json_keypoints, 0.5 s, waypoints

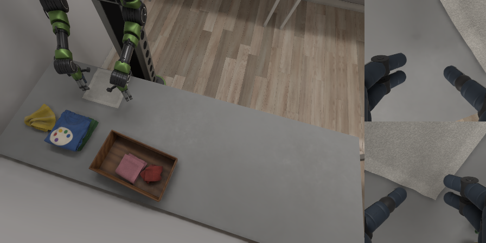R 357 -91 874, 13 5 -99, 78 61 13, 43, tips 0 -31 145, 12 30 147, -12 29 147. L 349 195 877, 10 5 -99, -64 -76 -10, 44, tips 0 31 146, 12 -30 146, -12 -30 146. Base. Camera 749 680 1835, -33 -9 -94, -29 96 1
{"right": {"points": [342.3, -97.3, 992.8, 332.6, -110.7, 869.8, 382.2, -72.0, 878.0], "thumb": [0.0, -31.0, 145.4], "index": [11.5, 29.7, 146.8], "middle": [-11.5, 29.4, 146.8]}, "left": {"points": [336.9, 189.7, 996.1, 328.1, 171.0, 873.6, 369.3, 219.5, 880.0], "thumb": [0.0, 30.9, 145.6], "index": [11.5, -30.2, 146.4], "middle": [-11.5, -30.3, 146.2]}, "base": [0.0, 0.0, 0.000]}

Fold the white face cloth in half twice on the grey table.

{"right": {"points": [365.3, -100.1, 977.6, 343.5, -100.8, 855.3, 407.3, -97.8, 860.7], "thumb": [0.0, -31.2, 145.5], "index": [11.5, 30.1, 146.9], "middle": [-11.5, 29.8, 146.9]}, "left": {"points": [363.1, 132.5, 978.7, 343.0, 120.0, 856.8, 400.1, 147.7, 861.1], "thumb": [0.0, 30.4, 144.8], "index": [11.5, -29.9, 146.3], "middle": [-11.5, -30.6, 146.1]}, "base": [0.1, -0.1, 0.001]}
